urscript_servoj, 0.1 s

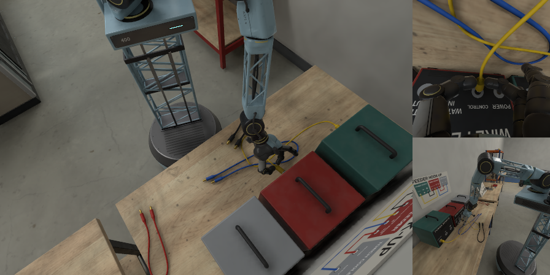R joints -49 72 -21 99 -37 -26 -36, 691 419 933, 39 32 -86, -54 84 7, 13, tips 0 -21 159, 30 94 176, 0 16 161, -30 94 176. Torso joints 835. Base. Camera 1019 142 1952, -47 1 -88, 22 97 -11
servoj([-0.8561, 1.2548, -0.3617, 1.7316, -0.6420, -0.4578, -0.6250])
rq_move(233)
set_thumb([0.000, -0.021, 0.159])
set_index([0.030, 0.094, 0.176])
set_middle([0.000, 0.016, 0.161])
set_ring([-0.030, 0.094, 0.176])
set_torso([0.835])
set_base([0.000, 0.000, 0.0000])

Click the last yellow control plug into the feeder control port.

servoj([-0.8408, 1.2521, -0.3516, 1.7151, -0.6631, -0.4422, -0.6170])
rq_move(255)
set_thumb([0.000, -0.012, 0.154])
set_index([0.030, 0.094, 0.177])
set_middle([0.000, 0.003, 0.154])
set_ring([-0.030, 0.095, 0.176])
set_base([0.000, 0.000, 0.0001])
